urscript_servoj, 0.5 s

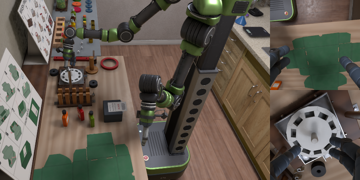R joints 3 36 58 35 -82 108, 697 -201 125, -3 -5 -100, -39 -92 5, 51, tips 0 -35 146, 12 34 147, -12 33 147. L joints 41 10 135 -25 -110 -157, 343 508 319, 0 0 -100, 17 98 0, 90, tips 0 54 145, 12 -53 147, -12 -53 147. Torso joints 747. Base. Camera 550 1103 1170, -17 -70 -69, -98 15 9
servoj([0.0594, 0.6252, 1.0144, 0.6105, -1.4248, 1.8933]) # right
rq_move(152) # right
set_thumb([0.000, -0.035, 0.146]) # right
set_index([0.012, 0.034, 0.147]) # right
set_middle([-0.012, 0.033, 0.147]) # right
servoj([0.7203, 0.1675, 2.3582, -0.4363, -1.9116, -2.7415]) # left
rq_move(73) # left
set_thumb([0.000, 0.054, 0.145]) # left
set_index([0.012, -0.053, 0.147]) # left
set_middle([-0.012, -0.053, 0.147]) # left
set_torso([0.747])
set_base([0.000, 0.000, 0.0000])

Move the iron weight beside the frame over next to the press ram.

servoj([0.0070, 0.7696, 0.8734, 0.4038, -1.8137, 1.3628]) # right
rq_move(110) # right
set_thumb([0.000, -0.045, 0.145]) # right
set_index([0.012, 0.044, 0.147]) # right
set_middle([-0.012, 0.044, 0.147]) # right
servoj([0.7292, 0.1757, 2.3612, -0.4348, -1.9205, -2.7536]) # left
set_thumb([0.000, 0.055, 0.145]) # left
set_index([0.012, -0.053, 0.146]) # left
set_middle([-0.012, -0.053, 0.146]) # left
set_base([0.000, 0.000, 0.0001])
